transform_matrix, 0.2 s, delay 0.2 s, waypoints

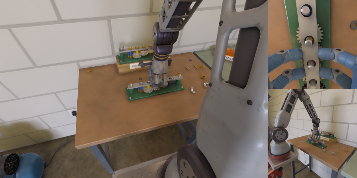R 709 -56 51, 0 0 -100, 100 -6 0, 22, tips 18 -22 129, 18 17 130, -18 18 130, -18 -20 130. Base. Head -15 48. Camera 300 169 497, 65 -18 -74, -26 -97 0
matrix: 0.057 0.998 0.003 0.709 0.998 -0.057 0.004 -0.056 0.004 0.003 -1.000 0.051; gripper: 0.022; thumb: 0.018 -0.022 0.129; index: 0.018 0.017 0.130; middle: -0.018 0.018 0.130; ring: -0.018 -0.020 0.130
base: 0.000 0.000 0.000
head: -0.265 0.829

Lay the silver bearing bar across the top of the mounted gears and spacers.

matrix: -0.039 0.999 0.001 0.719 0.999 0.039 -0.004 -0.059 -0.004 0.000 -1.000 0.071; gripper: 0.035; thumb: 0.018 -0.028 0.129; index: 0.018 0.026 0.130; middle: -0.018 0.027 0.130; ring: -0.018 -0.027 0.130
head: -0.269 0.828
